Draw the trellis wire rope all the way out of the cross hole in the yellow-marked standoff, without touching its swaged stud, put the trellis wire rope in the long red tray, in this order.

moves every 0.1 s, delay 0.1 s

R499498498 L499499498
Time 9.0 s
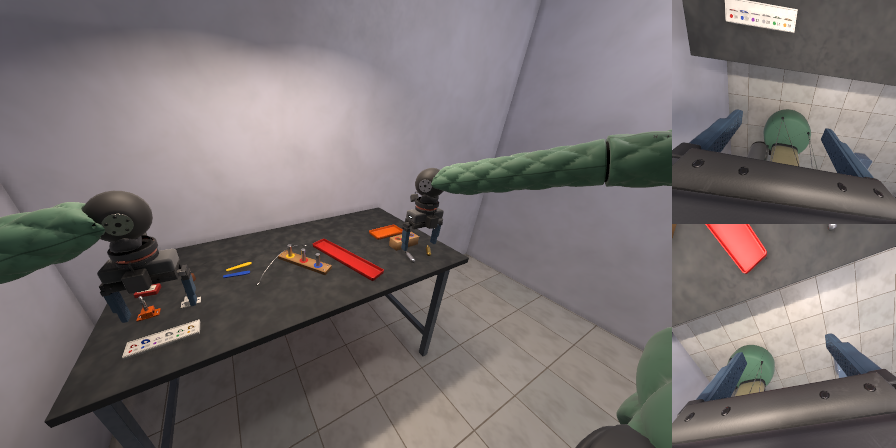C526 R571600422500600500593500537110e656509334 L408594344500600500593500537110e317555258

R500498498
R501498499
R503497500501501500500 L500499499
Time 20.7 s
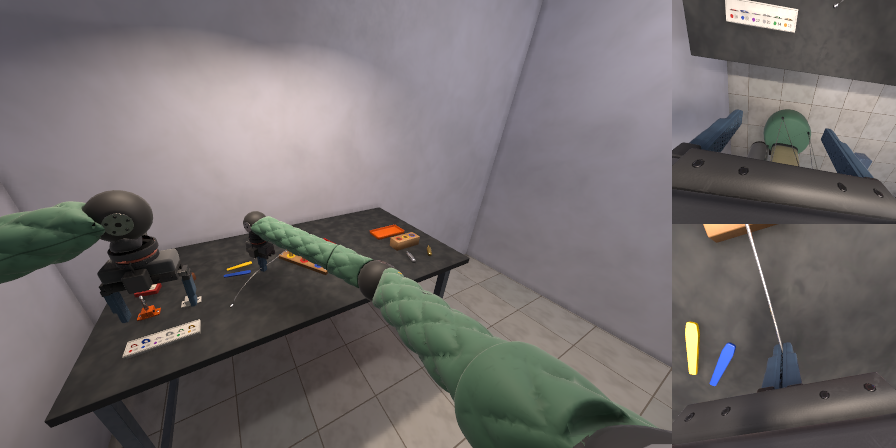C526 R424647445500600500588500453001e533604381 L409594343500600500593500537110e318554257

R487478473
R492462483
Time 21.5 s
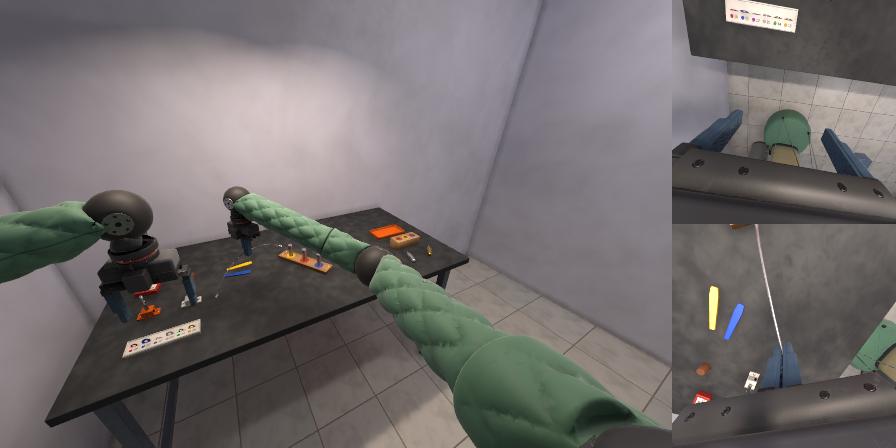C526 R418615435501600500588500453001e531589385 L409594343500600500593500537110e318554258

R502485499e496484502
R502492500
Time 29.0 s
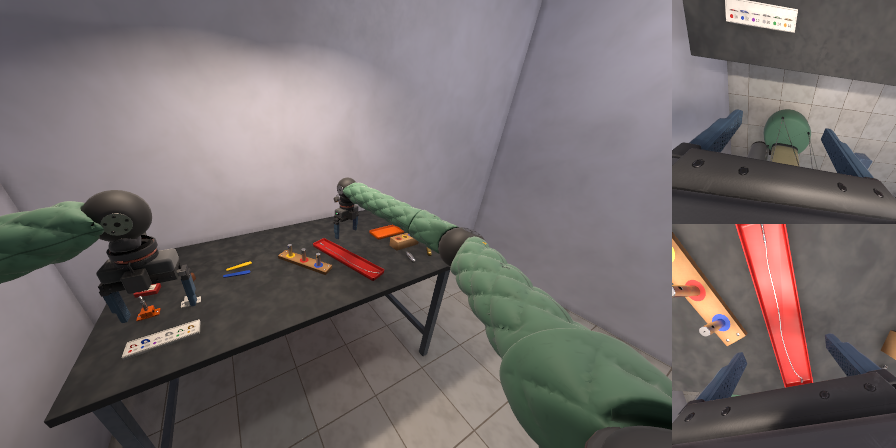C526 R512625488500600500570500571110e588581386 L408594343500600500593500537110e317554257

done
